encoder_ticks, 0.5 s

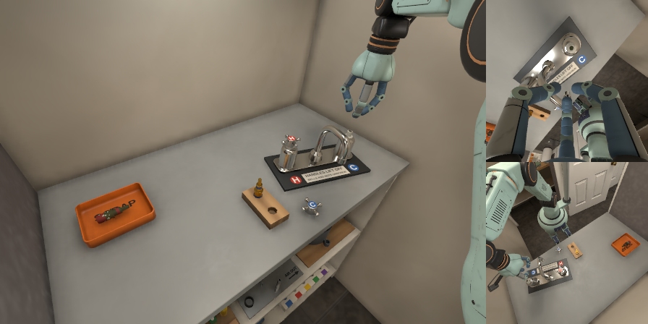R joints 44 22 69 8 82 134, 397 -360 199, -1 1 -100, -100 -1 1, 20, tips 0 -20 145, 15 9 145, -15 8 145. Torso joints 166. Base. Camera 122 237 490, 60 -48 -64, -59 -80 5
2550,2295,2833,2138,2980,3577,20,0,-20,145,15,9,145,-15,8,145,166,0,0,2048

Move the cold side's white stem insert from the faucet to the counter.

2571,2409,2728,2139,2967,3827,29,0,-23,147,20,11,147,-20,11,147,166,0,0,2048
